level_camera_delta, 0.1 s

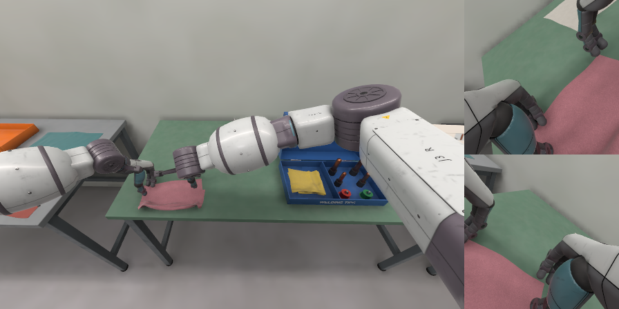R -159 593 464, 1 100 0, -12 0 99, 35, tips 21 30 153, 30 86 154, 6 86 154. L -361 620 442, -3 97 -23, -13 -23 -96, 33, tips 22 -31 153, 29 -83 155, 6 -86 154. Base. Head 0 44. Camera 646, 0 69 72, 100 0 0

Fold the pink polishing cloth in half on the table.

R500500501500500500501t500500500i500499500m500500500 L500503507500500500502t500500500i500496500m500500501 B500500500
